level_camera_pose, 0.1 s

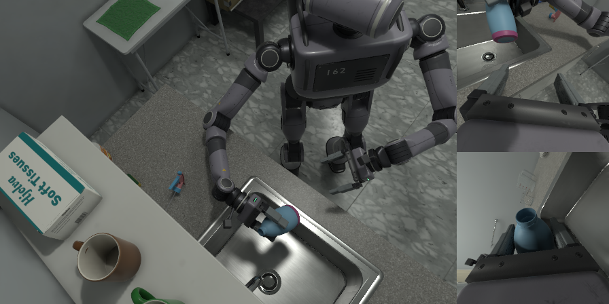R -4 995 179, 77 21 -60, -48 81 -34, 69. L 170 1001 346, -86 50 -12, -14 0 99, 94. Camera 1126, -14 90 41, 99 15 0
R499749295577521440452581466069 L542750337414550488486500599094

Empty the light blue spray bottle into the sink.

R499749295577521440467594491063 L543750337414550488486500599094
